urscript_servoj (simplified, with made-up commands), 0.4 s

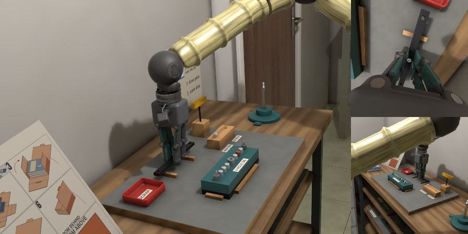R joints 122 24 58 99 -63 -70 -28, 743 -21 64, 0 0 -100, 100 -1 0, 16. Torso joints 518. Base. Camera 191 883 568, 48 -80 -36, -87 -48 -10
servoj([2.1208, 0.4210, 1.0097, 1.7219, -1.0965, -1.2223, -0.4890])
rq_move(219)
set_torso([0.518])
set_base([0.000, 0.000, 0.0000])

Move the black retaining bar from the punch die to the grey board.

servoj([2.1135, 0.4184, 0.9996, 1.7272, -1.1042, -1.2058, -0.4841])
rq_move(254)
set_base([0.000, 0.000, -0.0001])
